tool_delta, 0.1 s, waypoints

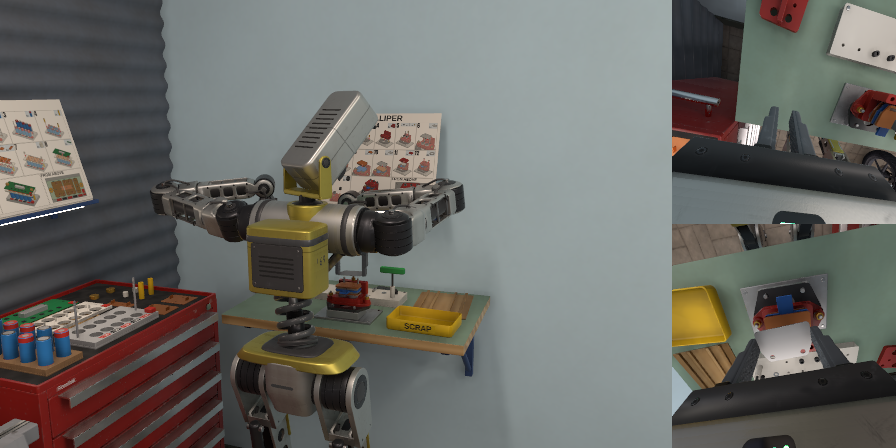R 37 514 1848, 0 100 0, -95 0 30, 71. L -207 469 1930, 5 99 13, 93 0 -37, 17. Base. Camera 651, 0 20 98, 100 1 0

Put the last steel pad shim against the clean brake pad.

R503508508499501510490 L500500500 B500500499
